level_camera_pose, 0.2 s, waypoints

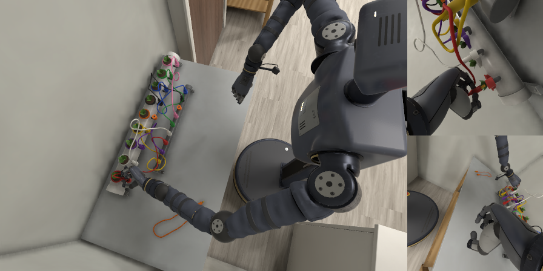R 138 965 525, 0 100 0, -51 0 -86, 11, tips 18 28 106, 18 66 108, 6 43 74, -10 40 66, -21 39 60. L -417 968 142, -96 18 -21, 21 0 -98, 0, tips 18 -36 105, 19 -57 107, 6 -45 63, -11 -43 56, -22 -42 51. Base. Camera 1106, -5 94 33, 100 5 0
R534741381500600500449500414011t500500500i500500500m500500500r500500500l500500500 L396742285404518479521500402000t500500500i500500500m500500500r500500500l500500500 B500500500

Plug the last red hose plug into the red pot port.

R534741382500600500449500414011i500500499l501500499 L396743285404518479522500402000t503482490i504518489l501500500
